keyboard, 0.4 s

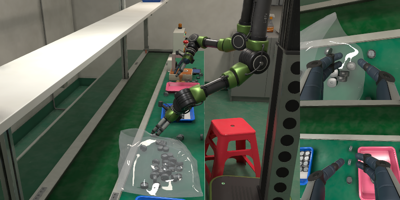R 164 597 2020, -52 85 1, 2 0 100, 26, tips 0 -22 145, 12 21 147, -12 21 147. L 24 687 1384, -62 78 5, 29 17 94, 36, tips 0 27 145, 12 -26 147, -12 -26 146. Base. Camera 749, -1 36 93, 100 2 0

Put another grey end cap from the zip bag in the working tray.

L> a2 f30 s2 k1 e5 l7
